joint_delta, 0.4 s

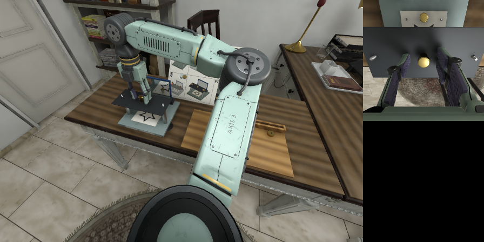R joints 28 111 -80 96 112 -97 -94, 682 203 153, 0 0 -100, -25 -97 0, 51. Torso joints 563. Base. Camera 234 4 520, 66 4 -75, 6 -100 0

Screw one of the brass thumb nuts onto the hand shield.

R500509514488509484495507
